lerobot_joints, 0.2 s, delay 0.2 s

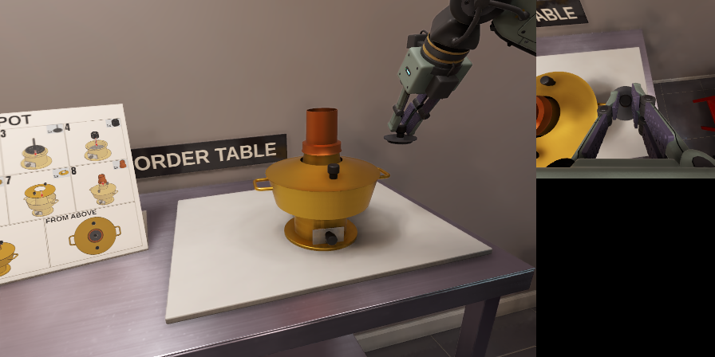R joints 66 111 -49 113 -88 102 62, 693 -45 224, 59 -11 -80, -18 -98 0, 19. Torso joints 576. Camera 208 378 333, 90 -26 -34, -30 -95 -5
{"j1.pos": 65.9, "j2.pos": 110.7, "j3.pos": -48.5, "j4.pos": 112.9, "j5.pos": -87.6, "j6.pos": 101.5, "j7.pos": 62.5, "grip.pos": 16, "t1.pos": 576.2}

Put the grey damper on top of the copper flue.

{"j1.pos": 57.3, "j2.pos": 121.4, "j3.pos": -47.7, "j4.pos": 101.4, "j5.pos": -83.3, "j6.pos": 104.3, "j7.pos": 62.8, "grip.pos": 1, "t1.pos": 576.2}
